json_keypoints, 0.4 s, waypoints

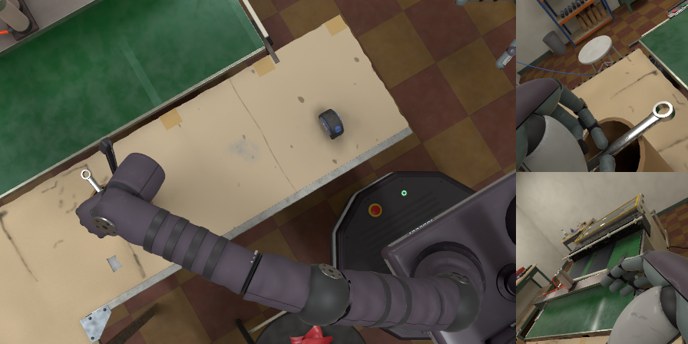R 484 -64 475, 3 95 -31, 100 -4 0, 114, tips 15 -24 137, 21 109 141, 4 109 141, -13 110 136, -28 111 118. L 580 695 267, 7 -1 -100, 7 -100 2, 2, tips 16 -26 122, 17 -50 123, 7 -37 68, -9 -35 60, -22 -34 54. Camera 396 454 1420, 7 -5 -100, -50 -86 1
{"right": {"points": [480.2, -178.3, 512.3, 417.0, -62.0, 475.0, 551.1, -66.7, 474.8], "thumb": [15.1, -24.4, 137.4], "index": [21.1, 109.2, 140.6], "middle": [3.9, 109.5, 140.5], "ring": [-12.6, 110.0, 135.9], "little": [-28.1, 111.1, 118.2]}, "left": {"points": [570.9, 696.1, 387.0, 580.5, 683.6, 267.6, 579.1, 705.5, 267.2], "thumb": [16.5, -26.3, 122.0], "index": [17.3, -49.7, 123.1], "middle": [7.0, -36.9, 68.3], "ring": [-9.1, -35.3, 60.2], "little": [-22.4, -34.4, 53.7]}}

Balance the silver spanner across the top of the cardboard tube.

{"right": {"points": [480.1, -178.4, 512.2, 417.0, -62.0, 475.0, 551.1, -66.7, 474.9]}, "left": {"points": [570.8, 696.3, 387.1, 580.6, 680.9, 267.7, 578.8, 708.3, 267.2], "thumb": [16.4, -21.2, 123.0], "index": [17.1, -54.7, 123.1], "middle": [7.0, -36.8, 68.7], "ring": [-9.1, -34.9, 60.7], "little": [-22.4, -34.7, 54.3]}}
